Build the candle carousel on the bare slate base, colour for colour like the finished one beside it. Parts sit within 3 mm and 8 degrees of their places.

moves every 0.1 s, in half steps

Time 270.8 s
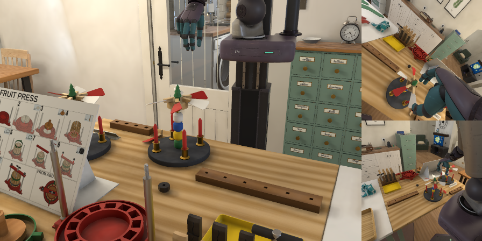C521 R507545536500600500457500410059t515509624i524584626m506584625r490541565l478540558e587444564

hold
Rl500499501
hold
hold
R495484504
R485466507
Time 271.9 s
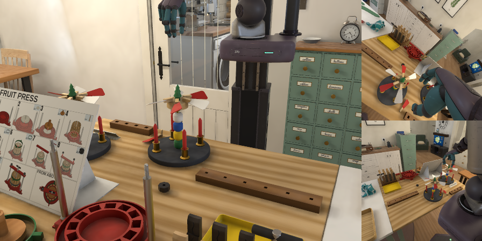C521 R490534542501600501457501410059t515509624i524584626m506584625r490541566l478539560e577440568

R405482534e409482536
R420488530e428506472
R427502526e432518437
R432520522
R442534521498500501500
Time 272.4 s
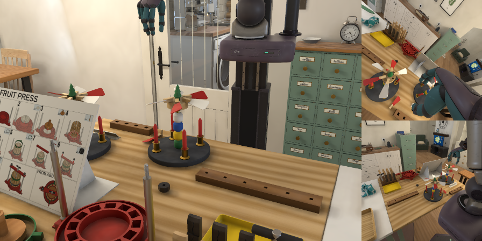C521 R473534548501600501457501410059t515509624i524584626m506584625r490541566l478539560e560440565

R462534517
R481526511
hold
hold
hold
R501500502
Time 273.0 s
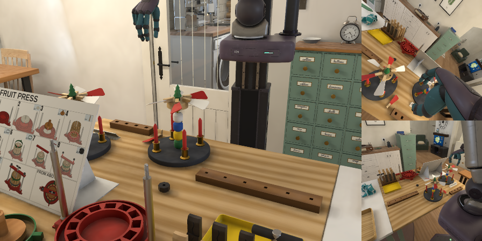C521 R469538549500600500457500410059t515509624i524584626m506584625r490541566l478539560e552443560

hold
R499500498498500504500
R495498491497498508500
R491496487493498514500
R486494481490496519500
R482492479490498525500
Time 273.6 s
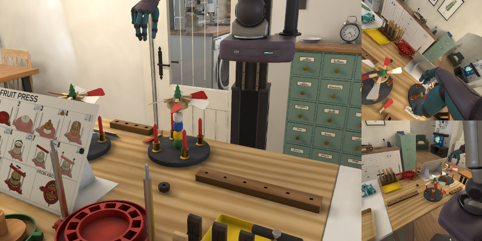C521 R467537546492600496459493409059t515509624i524584626m506584625r490541566l478539560e553442561

R478490477488498529500
R476488476489500533500
R476488478490502538500
R474488483493506538500e515488532
R477490491496510538500e513486536
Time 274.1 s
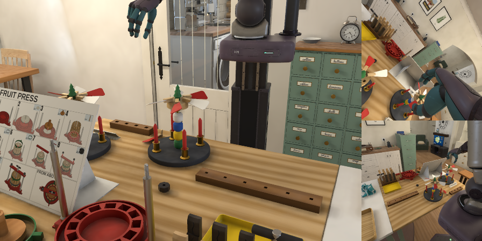C521 R462535541470595489462478410059t515509624i524584626m506584625r490541566l478539560e555440566

R476494502503516537500e514486538
R478498514509520535500e513488536
R477502528516522531500e512490535
R476506542524526524500e509492532
R472508559530530519500e504494529
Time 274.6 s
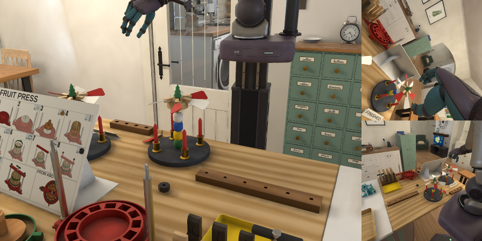C521 R455535546446584505454475415059t515509624i524584626m506584625r490541566l478539560e557438573

R472510572532536509500e498494523
R476510582530538501500e493496519
R481514585523538490500e490496516
R491518582520536483500e490498516
R505522573513532475500
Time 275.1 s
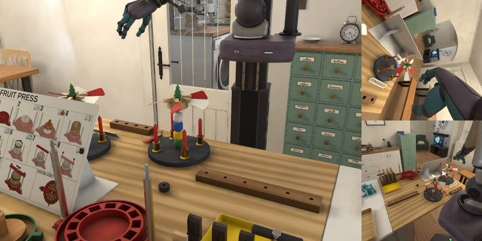C521 R451538564454582534432492427059t515509624i524584626m506584625r490541566l478539560e556437578

R518524558508526469500
R530526540504520465500e492498515
R537524521497512463500e494498511
R543522500491504463500e494498508
R545518485484498463500e493498514
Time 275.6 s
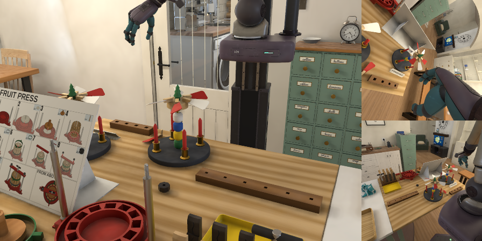C521 R458544570481590538425511435059t515509624i524584626m506584625r490541566l478539560e554436581

R542510472480492467500e495498515
R538502462477488470500
R535494454473486475500
R529488451472484480500
R523482451471484485500
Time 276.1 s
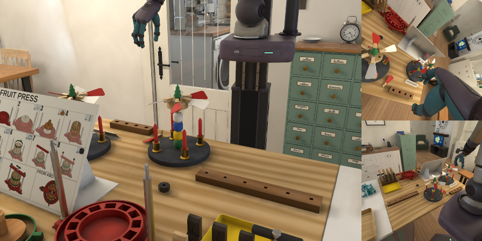C521 R467544560496598521434513426059t515509624i524584626m506584625r490541566l478539560e553436584

R518478453471484488500
R515476456474486491500
R511476461478486496500
R507478468480488499500
R506482476484492500500
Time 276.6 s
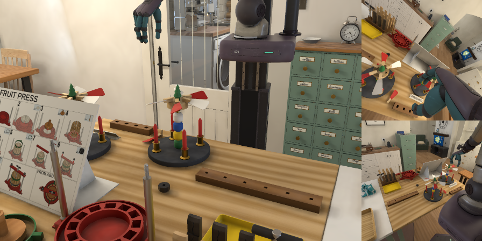C521 R469539551500600504442503418059t515509624i524584626m506584625r490541566l478539560e553436586

R503486485489496499500
hold
hold
hold
Rt500502501m500499500
R501496502501508502500t500513501i500489500m500488500
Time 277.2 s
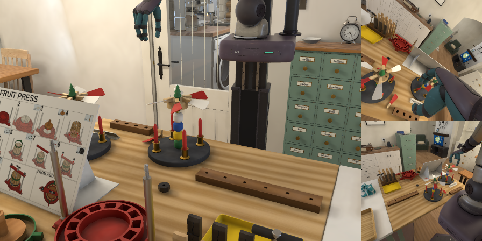C521 R470538549500600500443500418058t515510624i524584626m506584625r490541566l478539560e553436586

R500492503501520502500
R503492503504538505500i500489500m500488500
R505494506507554505500t500507500m500493500
R504496505505558506500t500504498i499496499m500497499r500500499
R501496504505552506500t500502500i500496500m500498500r500499500
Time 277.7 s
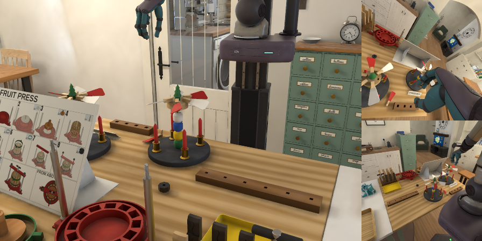C521 R470537550498600504421501439030t515525624i524570625m506569625r490541566l478539560e559435590

R500498503504546505500t500504499i500497499m500498499
R500498503505544503500t501509498i500495499m500495499r500500498l501501498
R501500502505544503500t500501500i500499500m500499500r500501500l501500500
R500500503505546503500t501505499i499496500m500498500r500501499l500500499
R498500504505548503500t500498501i500499501m500500501r500500501l500500501
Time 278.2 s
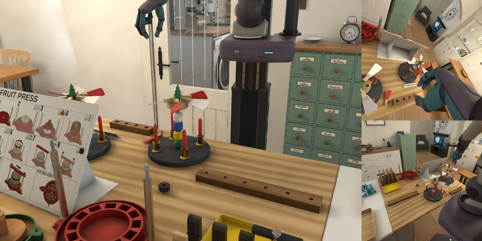C521 R470537551498600508406501467021t515530624i523566625m506566625r490541565l479539559e562435591

R497502505507554502500t500503500i500498500m500498500
R498502504510566502500t500497501i500501500m500501501
R497502505510576502500t500498500m500500501e488508437
R498502507511582501500
R500504506510582499500t500499500m500499500
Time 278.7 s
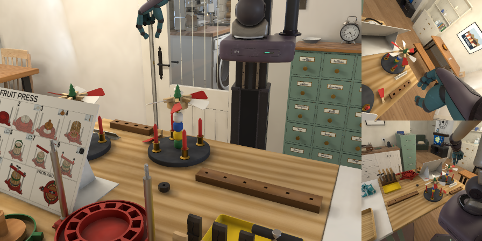C521 R470537552503599515401501517023t515528624i523566625m506566626r490540566l479539559e560436582

R500504506511582498500
R498506507510582496500i500499500
R498506507510582494500
R499510508509582492500
R499512508508582491500
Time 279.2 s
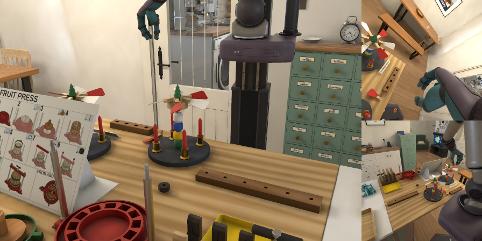C521 R470539553516597516428500570022t515528624i523565625m506565626r490540566l479539559e554442562

R499518511506580489500
R499522511505580490500
R498532513504580489500
R498540513504582489500
R499552514502582487500
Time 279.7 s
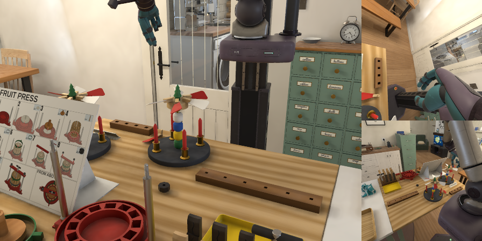C521 R471545555530595505480501598022t515528624i523565625m506565626r490540566l479539559e541453546

R500562513501582489500
R502580514498580489500
R502598514498580489500
R502616514496574490500
R502628511495566491500
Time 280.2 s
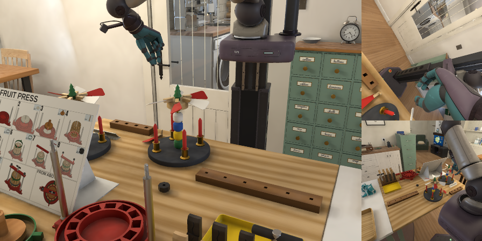C521 R471564556536592485537500593022t515528624i523565625m506565626r490540566l479539559e522468540

R504636510495556494500
R504638507496546495500
R504638507497536497500
R502638506497526497500
R502638506496520498500
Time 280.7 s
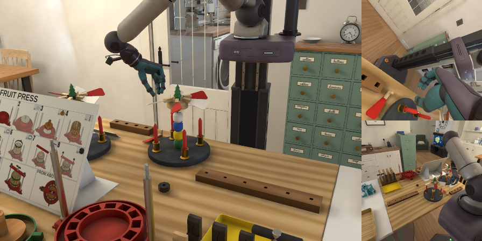C521 R471594557533591473563500578022t515528624i523565625m506565626r490540566l479539559e506486539

R503638503497514500500
R503628503498510501500
R503610500
R503582503
R501552502
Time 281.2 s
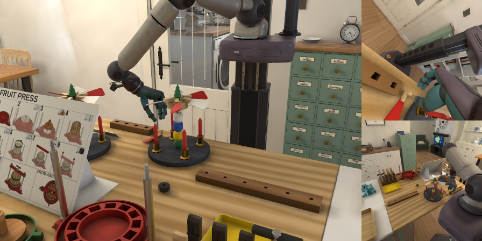C521 R471618557532590471567501574022t515528624i523565625m506565626r490540566l479539559e498504540

R501528502
hold
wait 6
R504498502
hold
hold
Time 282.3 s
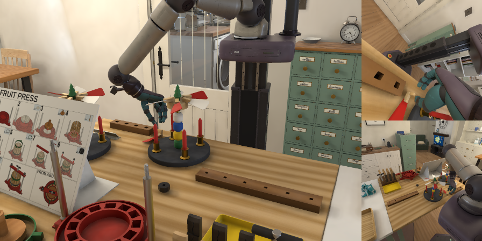C521 R471620557531590471567501574022t515528624i523565625m506565626r490540566l479539559e497507540

hold
R506504498503504503500
R510510494504506505500
R513520491505506506500
R513526491505504506500
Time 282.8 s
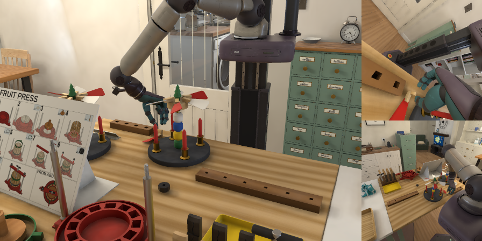C521 R472622556528592472569501572022t515528624i523565625m506565626r490540566l479539559e498507538

R513532491
R511534491
R509530492
R506524495
R504514499
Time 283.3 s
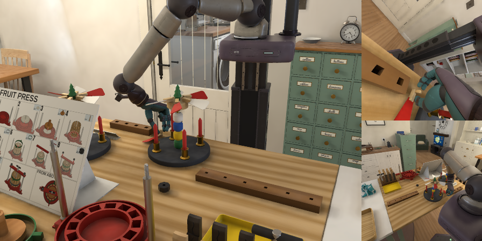C521 R474629554527592473569501572022t515528624i523565625m506565626r490540566l479539559e498512537

R503506500
hold
Rt500504500i500496500m500494499
hold
Rt500504500i500496500m500495500
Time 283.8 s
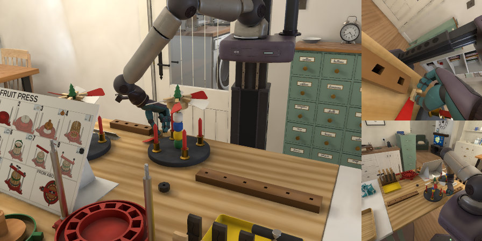C521 R474629554527592473570501572015t515531624i523562625m506560625r490540566l479539559e498512537

Rt500504500i500496500m500496500
Rt500504500i500496500m500496500
Rt500504500i500495500m500495500
Rt501504500i500495500m500495500
Rt501504500i500495500m500495500
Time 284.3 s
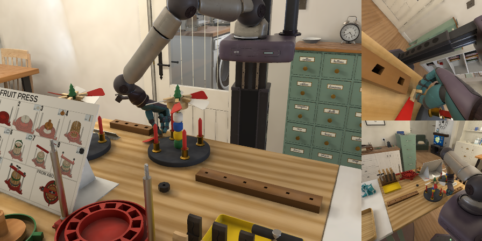C521 R474629554527592473569501572005t514535624i524556626m506554625r490540566l479539559e498512537

Rt501505500i501500500m500496500
Rt501504499i500498499m500500499
Rt501508497i499496498m500499498r500500497l500500498
Ri498494498l501500497
Rt501508498i498493498m499497499r500500497
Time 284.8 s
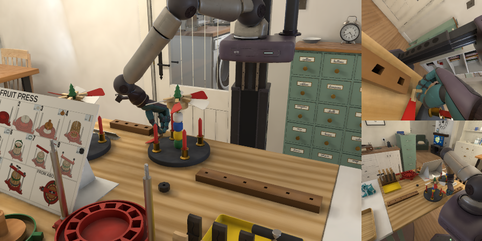C521 R474629554527592473570501572001t514538624i524556626m506552624r490540563l479539557e498512537

Rt502505499r500500497l501501497
Rt502503500i499495499m500500501r500500497
Rl500500498
Rt503503499r500501498l500500499
Rr500501499
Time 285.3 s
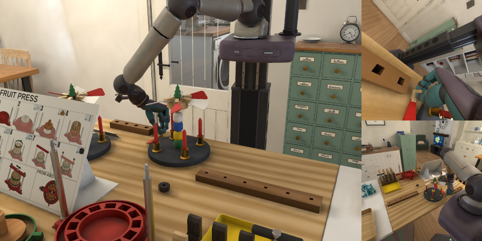C521 R474629554527592473570501572001t514537624i523555626m506551625r490541560l479540554e498512537

hold
R501494502
R501486502
R501474502
R501462502
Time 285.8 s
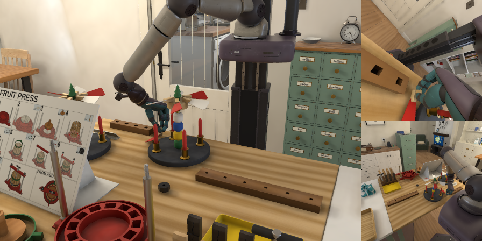C521 R474627554527592473569501572001t514537624i523555626m506551625r490541560l479540554e499511537

R503440500
R503412500
R506386500500498500500
R507368502500496500500
R511362501500494500500
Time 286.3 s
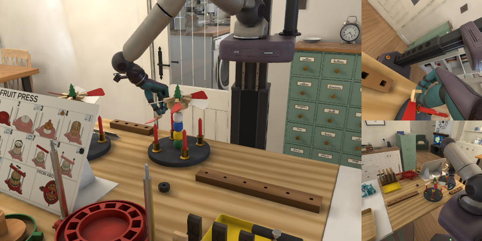C521 R475606554527592473569502573001t514537624i523555626m506551625r490541560l479540554e504496536

R516360500499492498500
R521360500499490498500t502505498m500499499
R528362499499486498500t502506498i499495498
R538366499500480500500t503507498m500498499r499501499l500501499
R553372497502472499500t503508498i499494498r500501498l500501498
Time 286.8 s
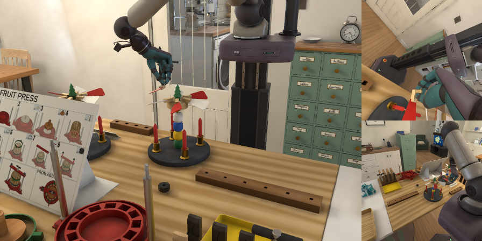C521 R480577554529592475561502579000t514537624i524555626m506550624r490541559l478541554e517474538

R568390496500466497500
R583418495500458497500r500501498l500501498
R590452494500454497500i498493497
R591480492500452497500
R590500488500452497500
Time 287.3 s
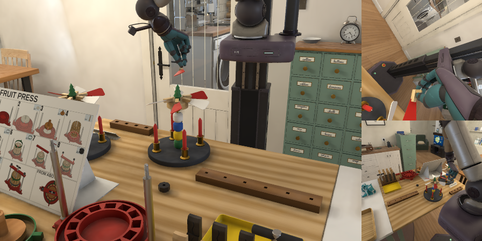C521 R498564553537592485534501594000t514538624i523555626m506549624r490542557l478542551e536458541

R586508484500452497500r500501499
R583510476499452498500t502506499i499494498
R577510470499452498500t502503500i500495499m500501501r499500500
R574512463500452497500r500499502l501499502
R568512457500452497500i499495498r500499503
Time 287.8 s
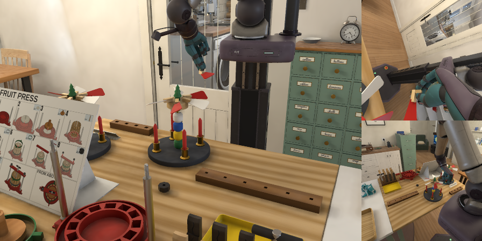C521 R515566547541591499499501600000t514537625i524554626m506550624r490542558l478541552e551453542

R563512448500452497500r500499503l501499503
R559510443499452498500
R556512436499452498500
R552512429500452500500
R547516423502452499500e533518477
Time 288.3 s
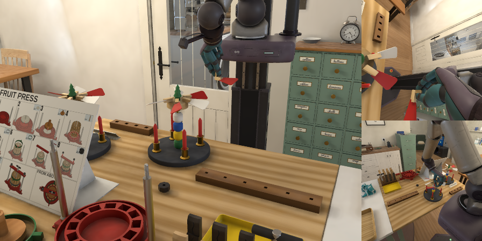C521 R527569534539591514464501593000t514537625i524554625m506550624r490542560l479541555e561453541

R543524418502452499500
R542546417500454497500t503505498i499496499
R540572421499456498500
R536598429499460498500
R530616443500466500500
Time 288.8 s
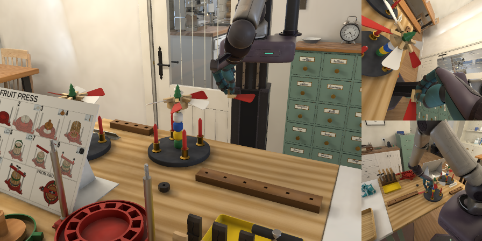C521 R535582518534590527436501577000t515537624i524555626m506550624r490542560l479541555e568462531

R522626458500474500500
R516632470500482500500t502506499i499495498m500499500
R511636480499488498500t502507498i499494497m500499499r500500499l500500499
R508638488499492498500t502508498r500501498l500500498
R505628493i498494498m500499499r500501497
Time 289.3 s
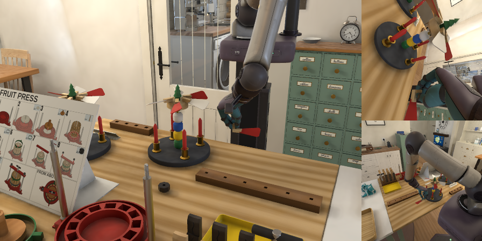C521 R539611512531590531427501569000t515538624i524554625m506549624r490542559l478541553e570484516

R503608497t503508498l500501498
R500580500497498500500i498493498r500501498
R498554501l500501499
R498530501t503505499i499493498
Rt503503499i499495498m500501501r500499501l501499501
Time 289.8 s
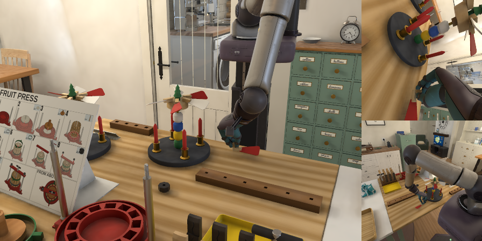C521 R539625511530590531427501568000t515538625i524554626m506549624r490543557l478542551e570498510

Rr500499502l501499502
Rr500499503
Rt502505499r500499502l500500502
hold
hold
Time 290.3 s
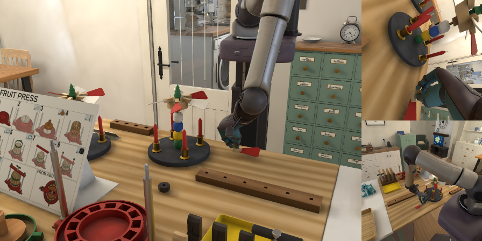C521 R539625511530590531427502568000t515537625i524554626m506550625r490541560l478541554e570498510

hold
R498500504
R495500504
hold
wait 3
R500500503498506501500
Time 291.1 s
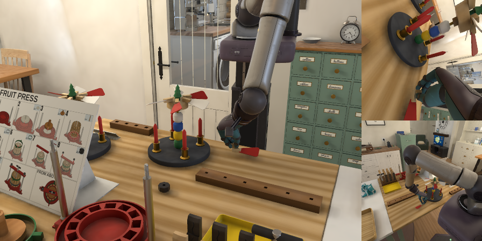C521 R538625511530590531427502568000t515537625i524554626m506550625r490541560l478541554e570498510

R500500506497512503500e486500499
R500500506495524504500
R499502508494534505500
R499502508494540508500
R501504510494542508500
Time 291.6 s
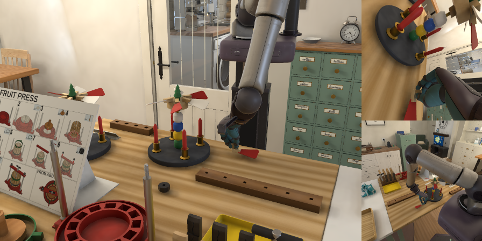C521 R539626512532592523439502580000t515537625i524554626m506550625r490541560l478541554e566498510

R499502508495536507500
R501502507495528504500
R500504506497518503500
R501506504
R500510503498504501500
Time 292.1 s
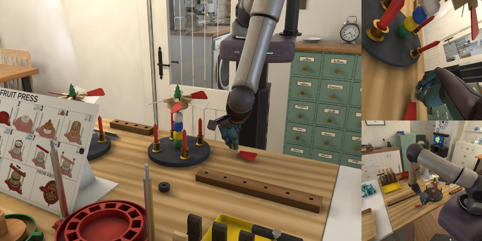C521 R539627513532594514456502590000t515537625i524554626m506550625r490541560l478541554e563498510

R500510503
hold
R500504503t502504499i499497499r500500501
Rt501501500i500499500r500500501
Rt500499500i500501500m500501500r500500499
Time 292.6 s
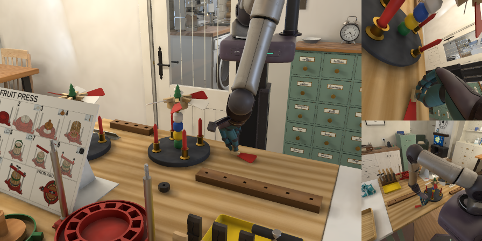C521 R539629513532594513456502590001t515537625i524555626m506550625r490541560l478541554e563499510

Rt500497500i500503500m500504500r500500499
Rt500495500i500505500m500506500
Rt500488499i500513499m500515500r500500502l500500502
Rt500491500i499510500m500514501
hold
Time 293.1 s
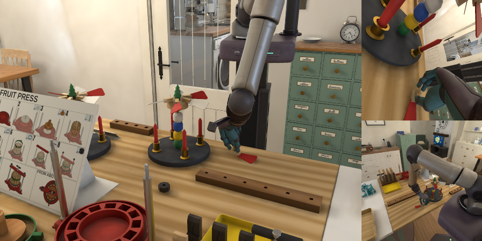C521 R539629512532594513456502590022t515527624i524566625m506563625r490541561l478541556e563499510

Rt500499500r500500502l500500502
Rr500500502
R497498503
R496490501r500500502
R493480501r500500502l501499501
R492472499
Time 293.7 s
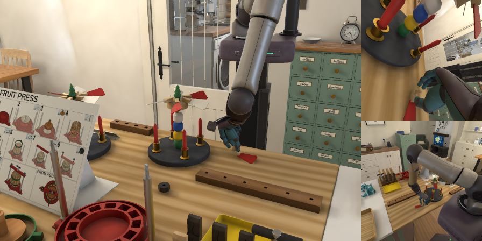C521 R539627512532594513456502590026t515526624i524568626m506567625r490541564l478540558e563498510

R492466499r500499501
R490458498r500499501l500499501
R487450498
R487454498
R489466499
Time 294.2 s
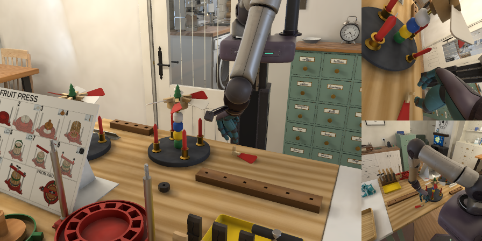C521 R537619512532594513456502590026t515526624i523568626m506567625r490540566l478539559e563491512

R494480500
hold
hold
hold
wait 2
Re496502501
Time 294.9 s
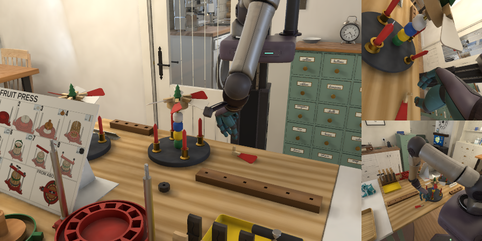C521 R536616511532594513456502590026t515526624i524568626m506567625r490540566l478539559e563490513

Re497502505
Re499504508
R498496504e502506511
Re503508513
Re503510516
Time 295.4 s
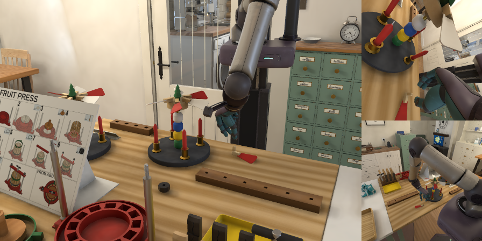C521 R536616511532594513456502590026t515526624i523568626m506567625r490540566l478539559e563490515

R498498501e504514517
Re506514519
Re506516519
Re504516520
R500500503e504516520
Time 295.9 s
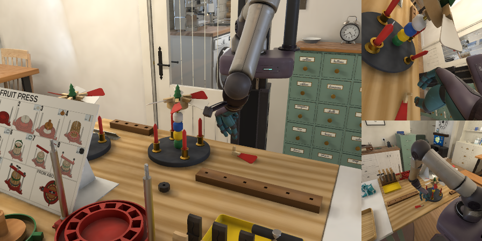C521 R536616511532594513456502590026t515526624i523568626m506567625r490540566l478539559e564493519

Re504518520
Re503516519
Re503514516
R498500501
Re501510504
